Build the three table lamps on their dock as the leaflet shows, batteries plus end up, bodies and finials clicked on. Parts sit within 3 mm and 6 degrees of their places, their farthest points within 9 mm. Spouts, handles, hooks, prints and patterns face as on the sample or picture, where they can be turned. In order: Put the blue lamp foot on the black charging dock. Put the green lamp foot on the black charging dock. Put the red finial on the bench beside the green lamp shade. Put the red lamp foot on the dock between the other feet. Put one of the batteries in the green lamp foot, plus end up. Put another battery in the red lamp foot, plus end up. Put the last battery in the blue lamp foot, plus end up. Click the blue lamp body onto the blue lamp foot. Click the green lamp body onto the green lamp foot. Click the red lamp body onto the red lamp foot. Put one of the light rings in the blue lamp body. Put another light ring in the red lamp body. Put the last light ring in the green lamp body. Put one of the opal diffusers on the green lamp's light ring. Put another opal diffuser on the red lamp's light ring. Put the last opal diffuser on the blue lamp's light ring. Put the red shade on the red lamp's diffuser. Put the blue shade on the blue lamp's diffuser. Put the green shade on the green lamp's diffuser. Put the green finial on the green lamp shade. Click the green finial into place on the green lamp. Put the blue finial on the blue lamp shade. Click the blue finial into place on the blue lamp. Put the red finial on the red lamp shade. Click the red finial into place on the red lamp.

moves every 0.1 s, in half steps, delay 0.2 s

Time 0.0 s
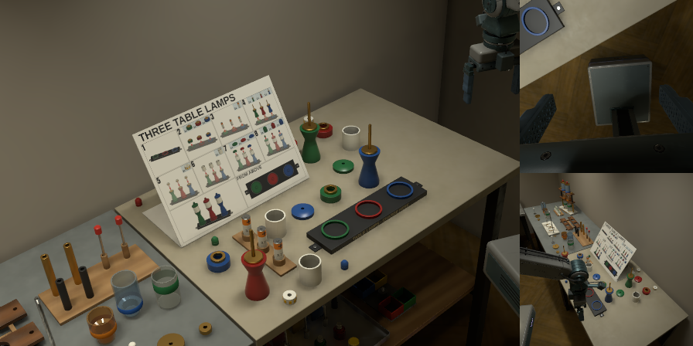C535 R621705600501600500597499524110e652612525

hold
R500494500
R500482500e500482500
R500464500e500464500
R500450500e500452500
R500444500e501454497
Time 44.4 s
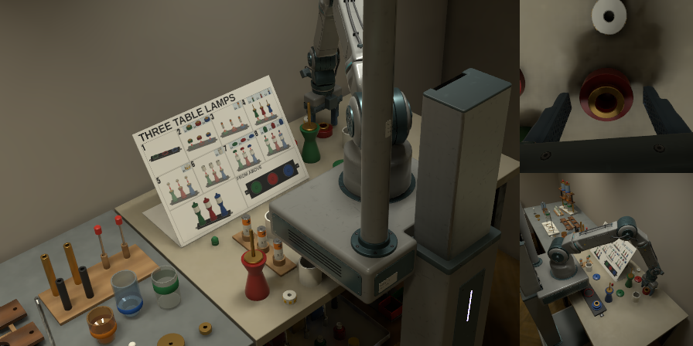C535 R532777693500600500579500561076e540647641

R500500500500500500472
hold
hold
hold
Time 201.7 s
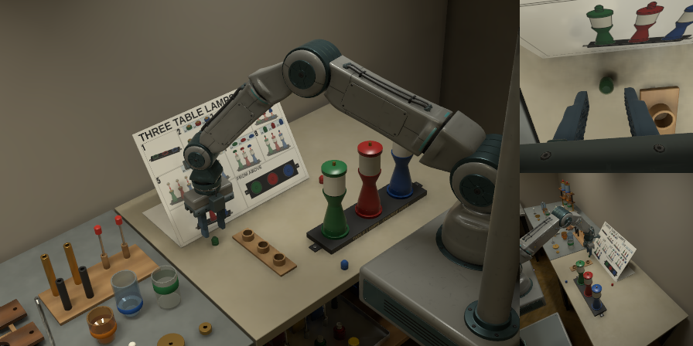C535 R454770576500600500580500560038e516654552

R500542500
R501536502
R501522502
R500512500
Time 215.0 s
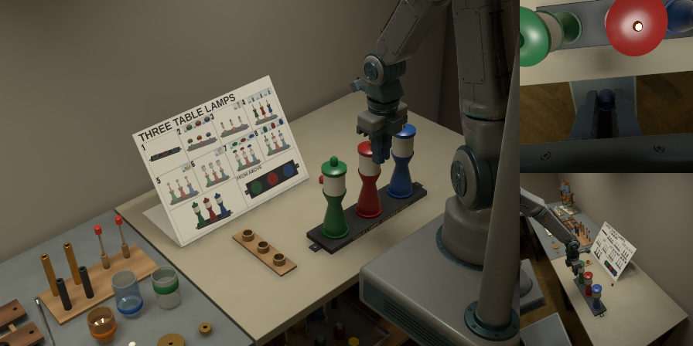C535 R557724579500600499580501560017e585596532

R540470601
R535474600
R533488594
R527504584
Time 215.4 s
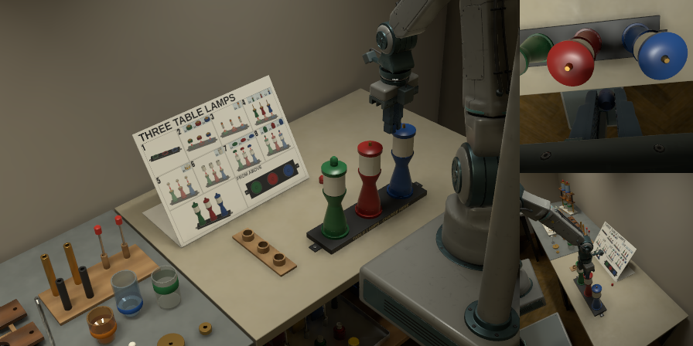C535 R566717599500600500580500560017e588599540

R518518557
R509526531
R503520509
R501512502
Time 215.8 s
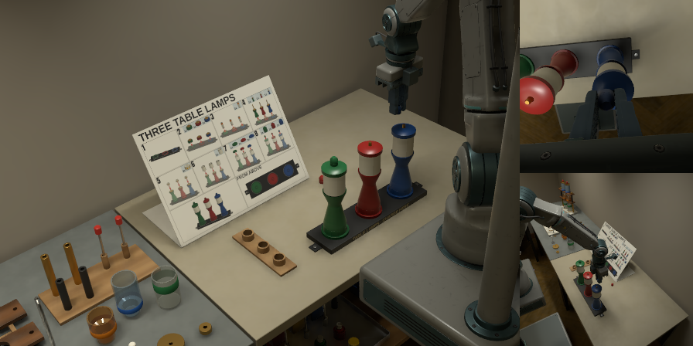C535 R571718614500600500580500560017e590604549

hold
hold
hold
R504502492
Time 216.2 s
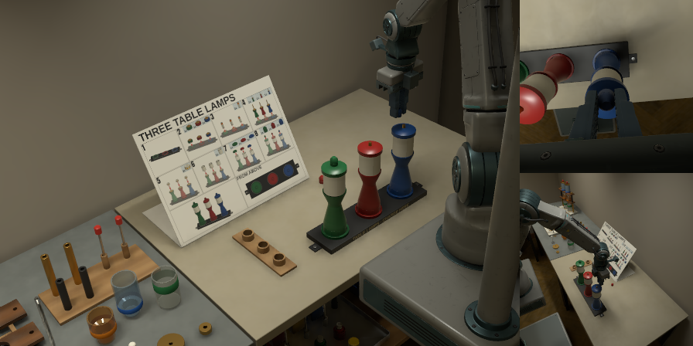C535 R571721614500600500580500560017e590605550

R508504487
R512506481
R514506480
R512508485
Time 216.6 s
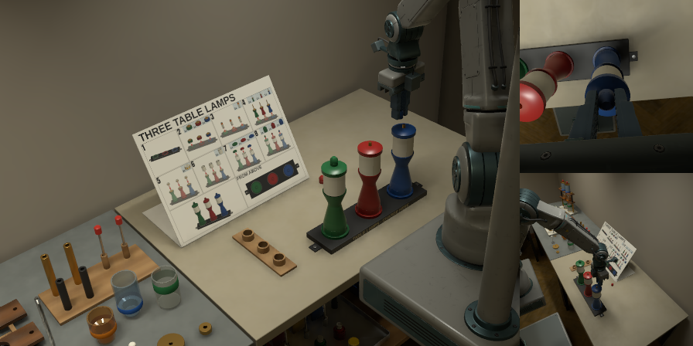C535 R573721612500600500580500560017e591604549

R507510491
R502512495
R501512497
R500512500
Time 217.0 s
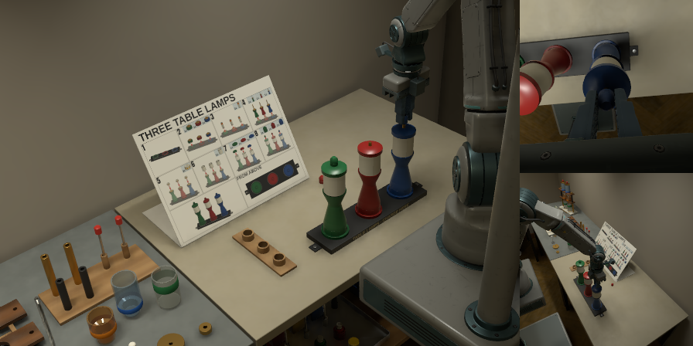C535 R574723610500600500580500560017e591604549

R500512500
R500508500
R500504500
hold
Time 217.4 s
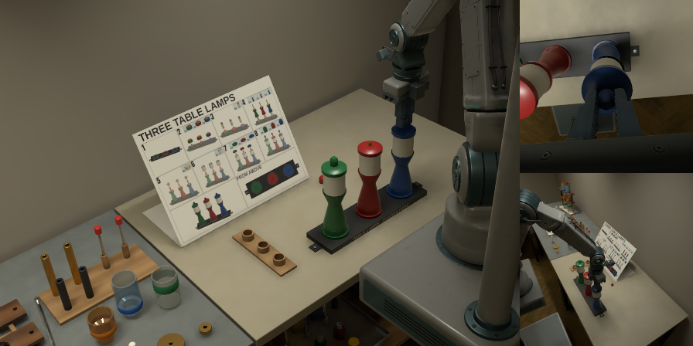C535 R574726610500600500580500560017e591604550

hold
hold
R500500500500500500511
hold
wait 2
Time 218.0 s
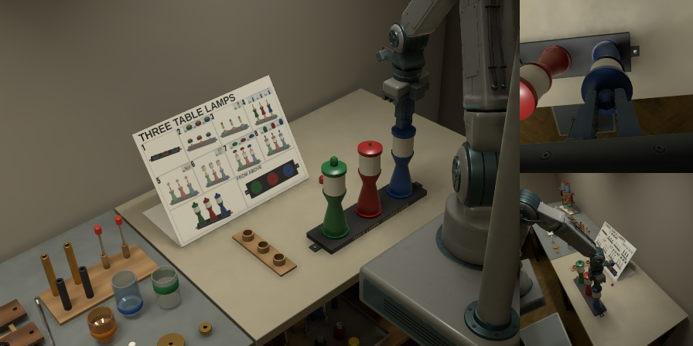C535 R574726610500600500580500560028e591605550

R500496500
R500486500
R500478500
R500474500
R500480500
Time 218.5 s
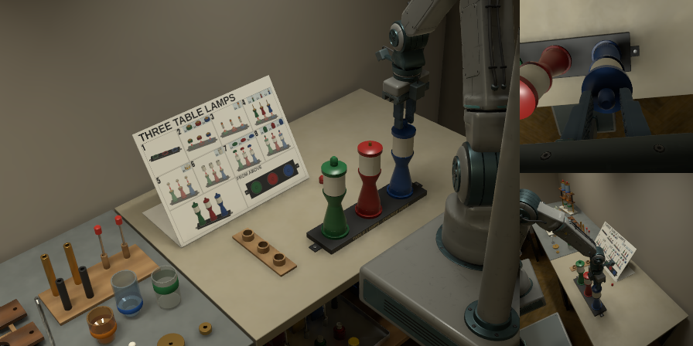C535 R574724610500600500580500560028e591604549

R500488500
R500494500
hold
hold
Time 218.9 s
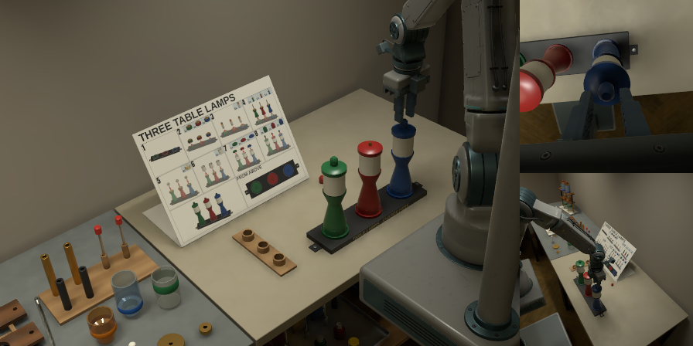C535 R574721610500600500580500560028e591603547

R500500500500500500472
hold
hold
hold
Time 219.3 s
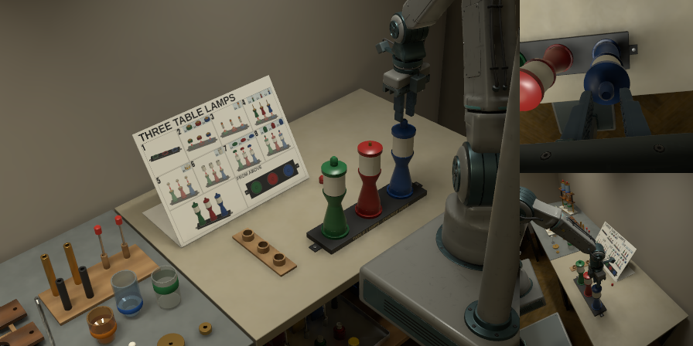C535 R574720610500600500580500560007e591603547

R500502500
R500508500
R500516500
R500522500
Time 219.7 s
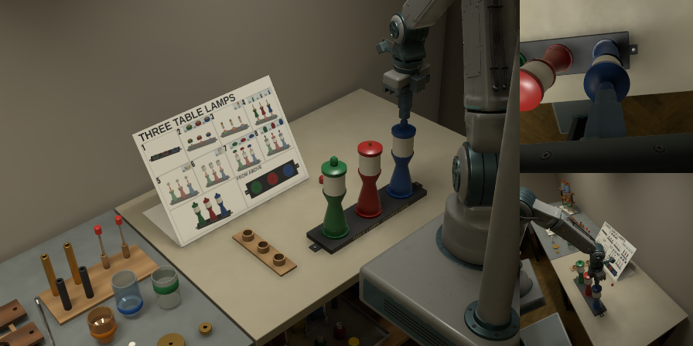C535 R574721610500600500580500560000e591603547

R499524498
R500530500
R500532500
R501532497
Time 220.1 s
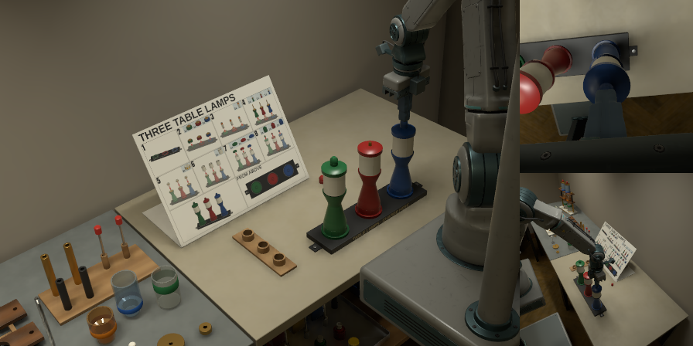C535 R574722610500600501580499560000e591603548

hold
hold
R499512498
R498494501
R487480505
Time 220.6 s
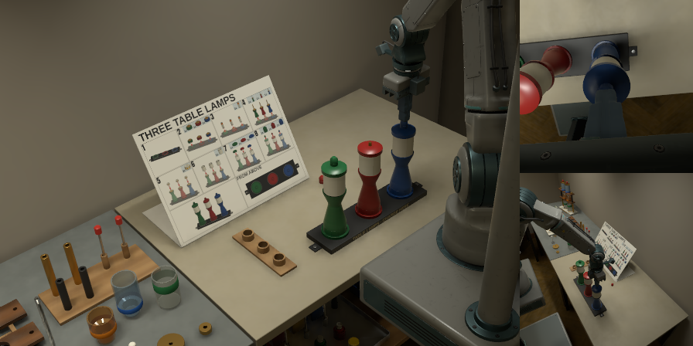C535 R574722610500600501580499560000e591603548

R472472510500500500538
R448496521
R428530532
R417558536
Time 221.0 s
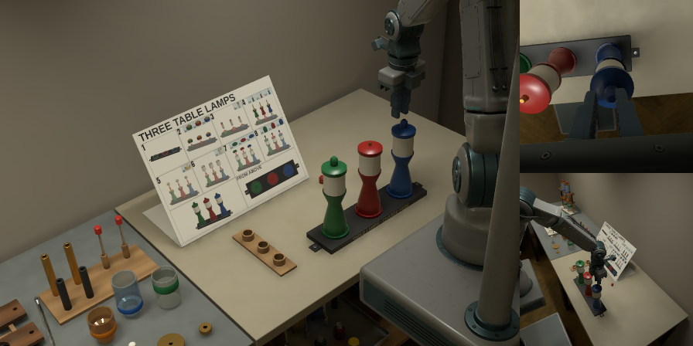C535 R569719612500600500580500560038e589603548

R415570536
R416574534
R417576536501500502500
R417578536
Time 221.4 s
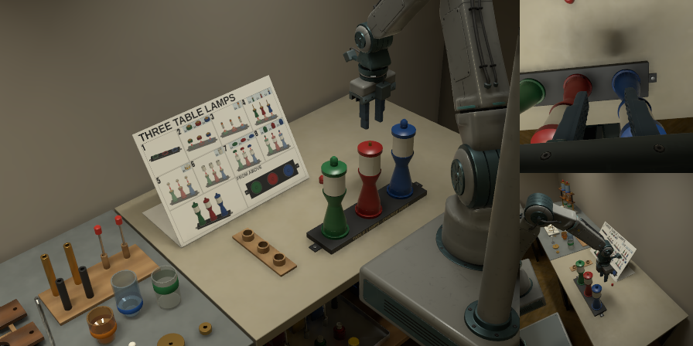C535 R552732619501600500580500560038e580613562

R421582534
R426586530
R432590528
R443592524e457584545
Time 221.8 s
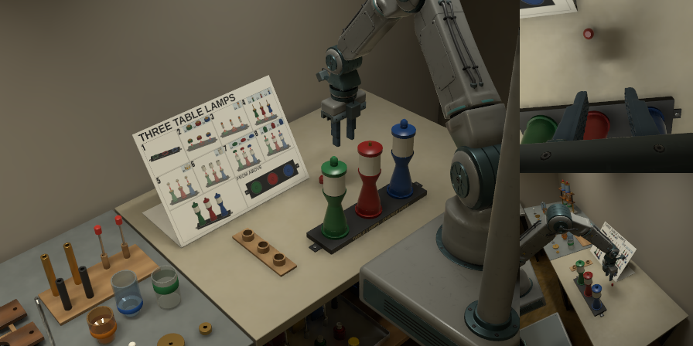C535 R536749626500600500580500560038e568628573

R456590520e465580540
R474574511
R487550505
R496528501
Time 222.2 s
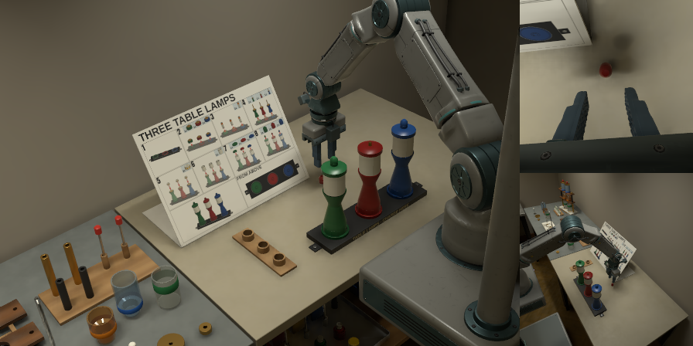C535 R526766630500600500580500560038e561643581

R501512502
R501504502
hold
hold
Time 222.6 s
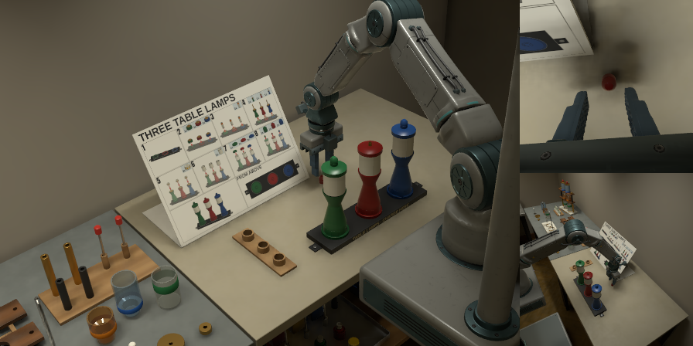C535 R526770631500600500580500560038e560646582

hold
R499516504
R501532508
R500542506
R499538504
R500526500
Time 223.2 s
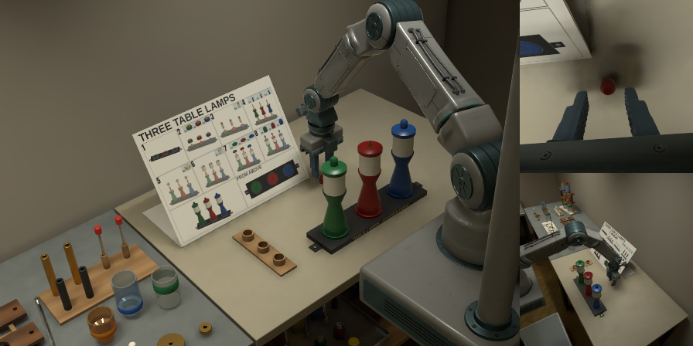C535 R526774632500600500580500560038e559651584

R500512500
hold
R500500500
R500500500500500500472
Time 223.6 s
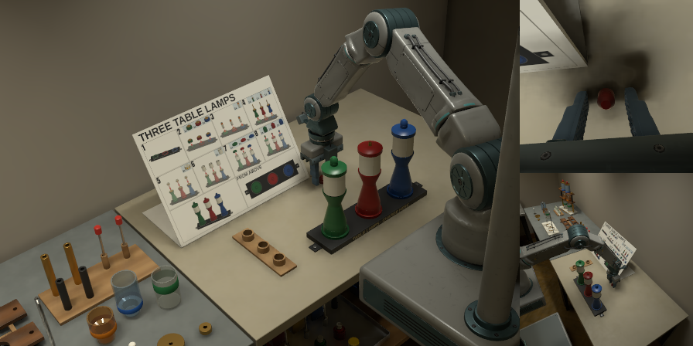C535 R526779632500600500580500560038e558653585

hold
hold
hold
hold
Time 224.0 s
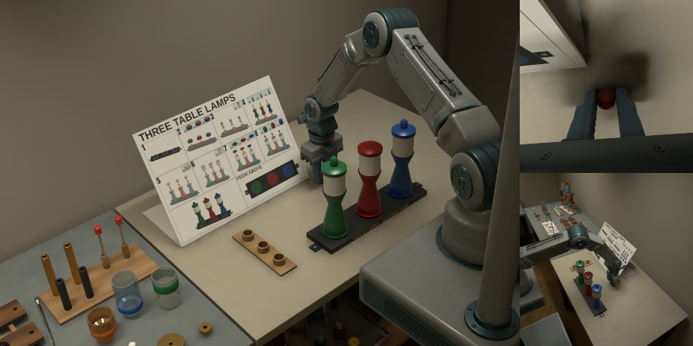C535 R526779632500600500580500560017e558653585

hold
R500482500
R501458497
R506426492
R511406483
R518396472
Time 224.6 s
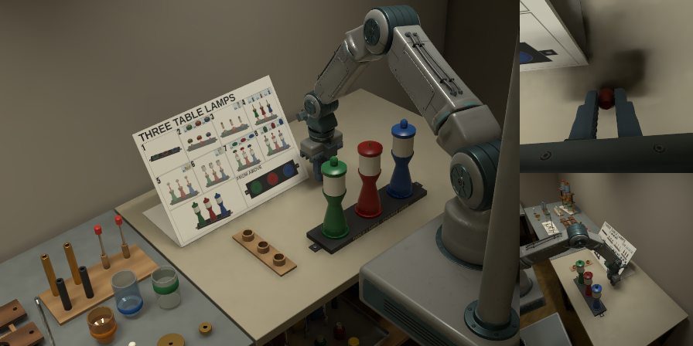C535 R526774632500600500580500560017e560647583

R523396464
R530400453
R535406448
R538412440
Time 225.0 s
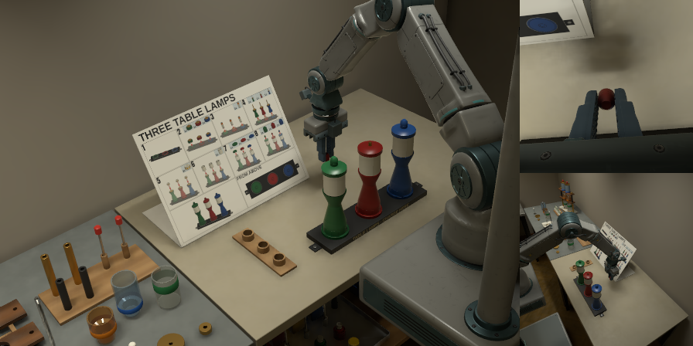C535 R530753626500600501580500560017e565629573

R541418435
R544420432
R546424431
R543428434
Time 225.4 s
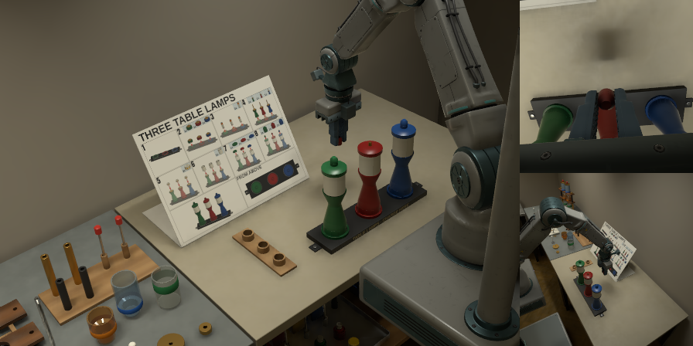C535 R537735613500600501580500560017e573612559

R538438440
R530460453
R521480469
R510496486
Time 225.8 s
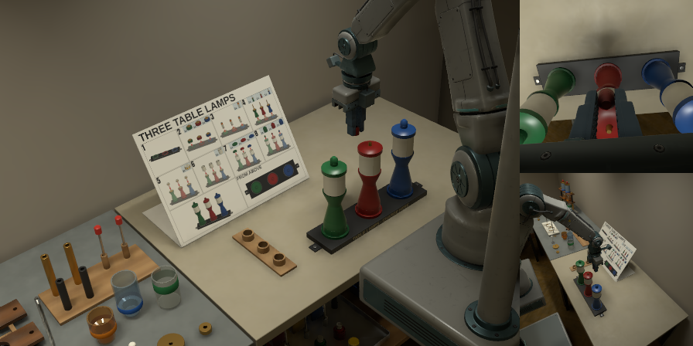C535 R546721600500600501580500560017e579602544

R504502494
hold
hold
hold
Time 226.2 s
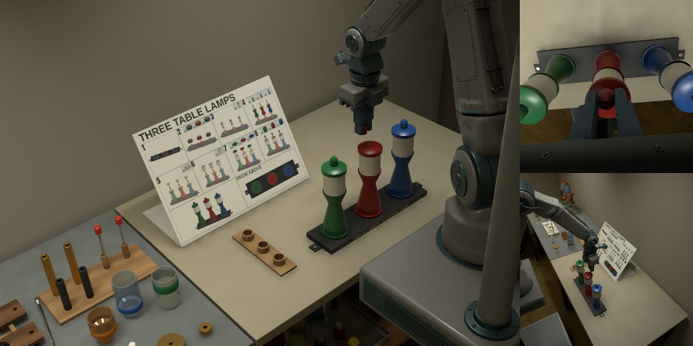C535 R548720597500600500580500560017e580601542

R504502494
R511506488
R515508482
R516508479
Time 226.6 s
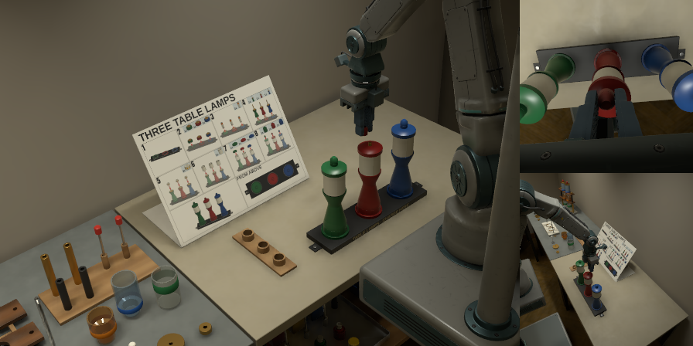C535 R549721596500600500580500560017e580600542

R512508485
R507510491
R503512497
R500512500
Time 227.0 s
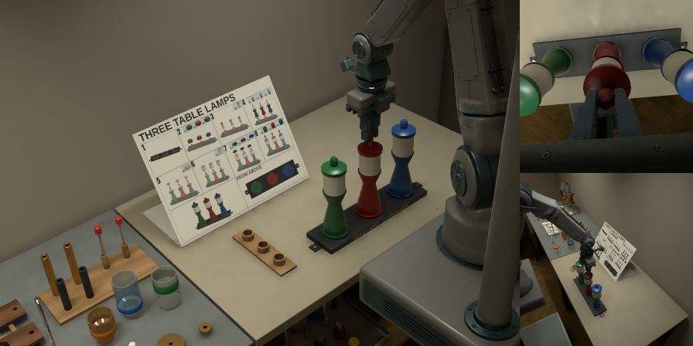C535 R551723593500600500580500560017e581600540

R500512500
R500512500
hold
R500504500
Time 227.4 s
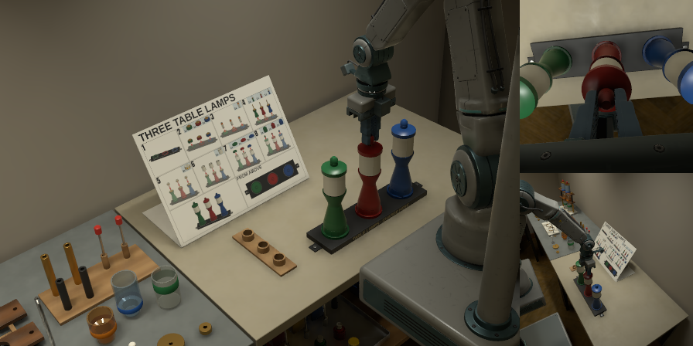C535 R551725593500600500580500560017e580601542

R500502500
hold
hold
R500502500500500500511
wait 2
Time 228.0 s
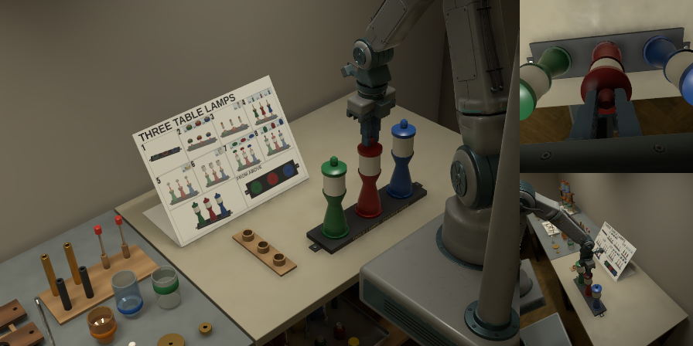C535 R551726593500600500580500560026e580601543

hold
R500494500
R500486500
R500478500
R500474500
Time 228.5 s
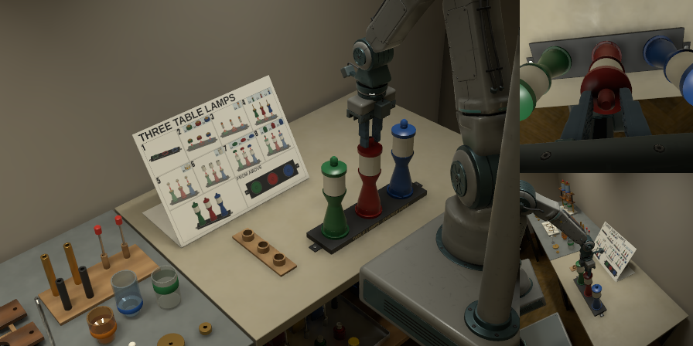C535 R551725593500600500580500560028e580600542

R500478500
R500488500
R500496500
hold
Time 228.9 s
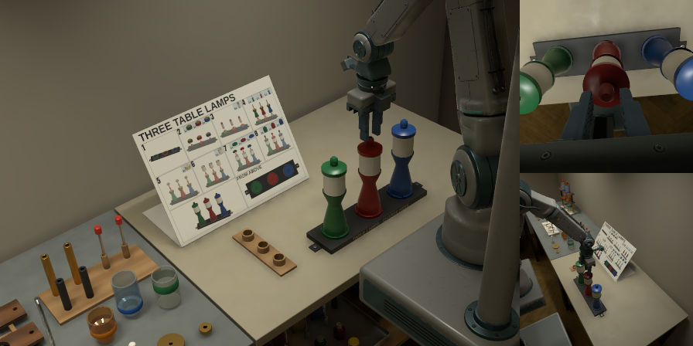C535 R551721593500600500580500560028e581599539

R500498500500500500472
hold
R500500500
hold
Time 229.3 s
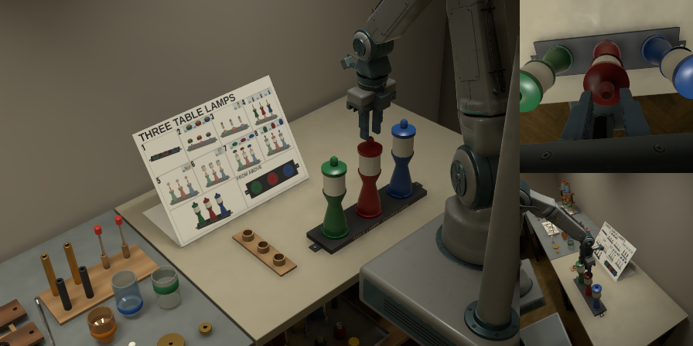C535 R551720593500600500580500560000e581599539

R500504500
R500510500
R500516500
R500518500
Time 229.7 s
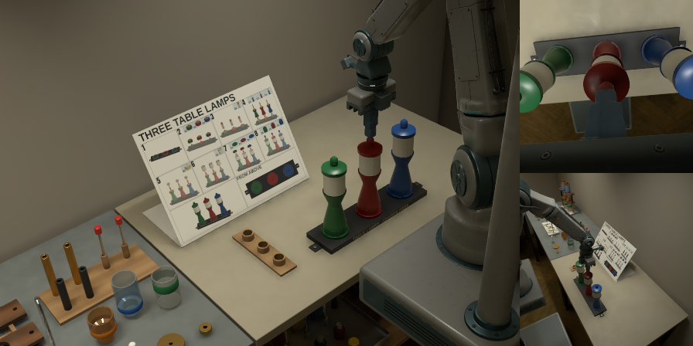C535 R551721593500600500580500560000e581599539

R502522499
R500528500
R500532500
R502534499
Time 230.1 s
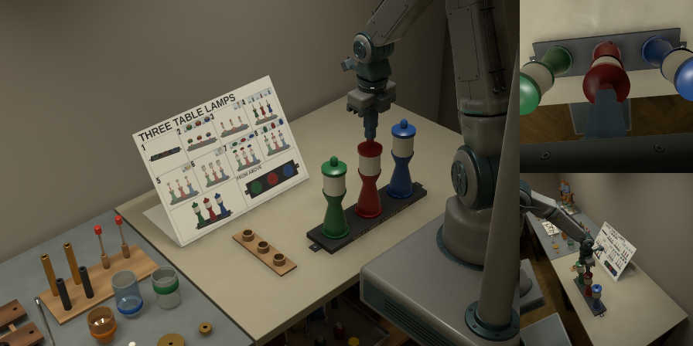C535 R551722593499600501580500560000e581600540

hold
hold
R502520499
R502500499
R500466500
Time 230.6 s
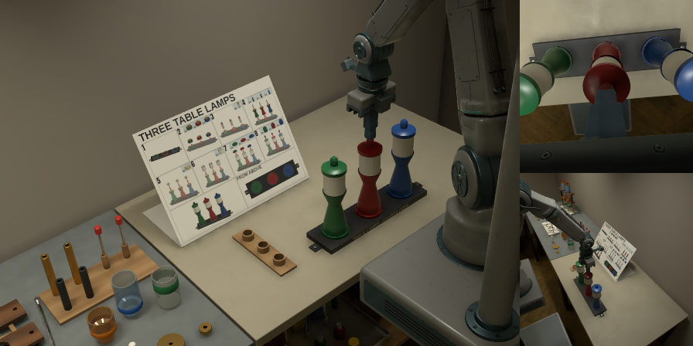C535 R551722593499600501580500560000e581600540

R500430500500500500540
R499412498500500500540
R501424497500500500540
R501446502500500500530
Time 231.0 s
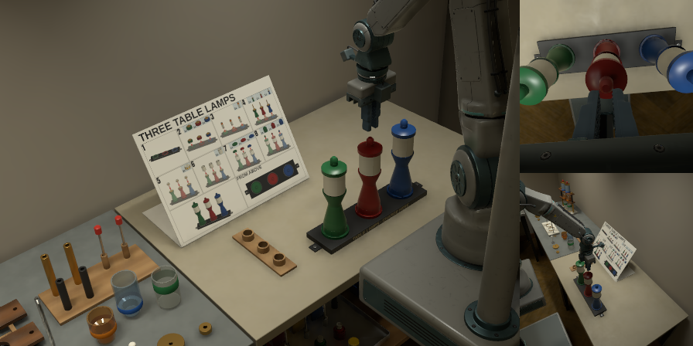C535 R551711593500600500580500560040e582596532

R500464500
R500480500
hold
R500498500
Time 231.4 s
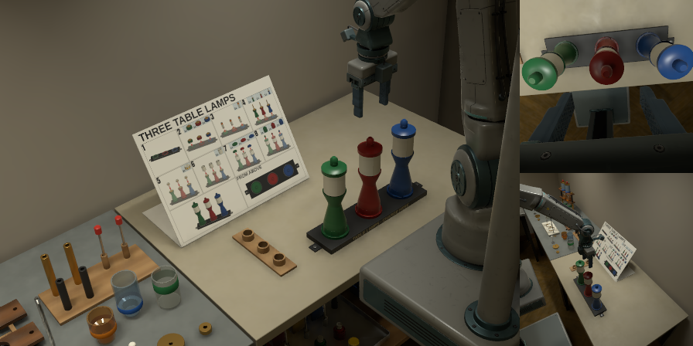C535 R551702593500600500580500560070e583595527

R500500500
hold
hold
hold
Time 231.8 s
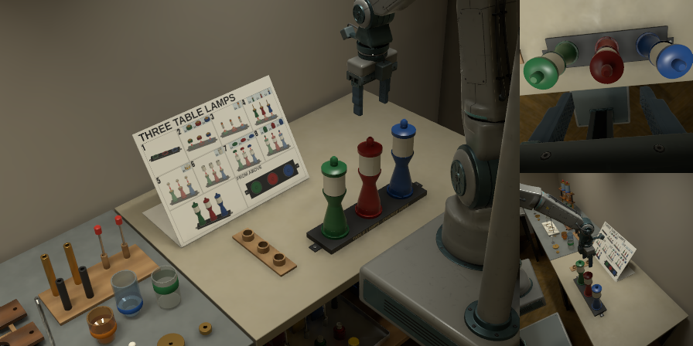C535 R551702593500600500580500560070e583595527

hold
hold
hold
hold
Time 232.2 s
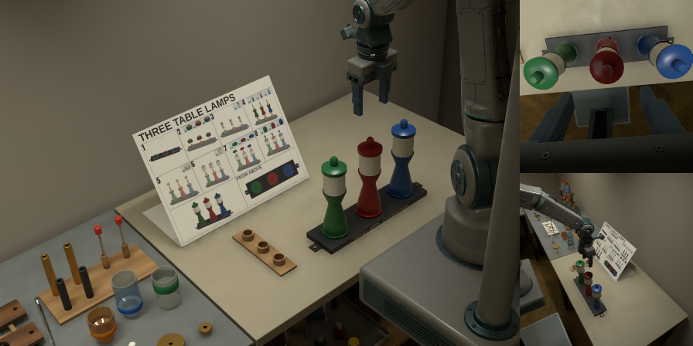C535 R551702593500600500580500560070e583595527

done
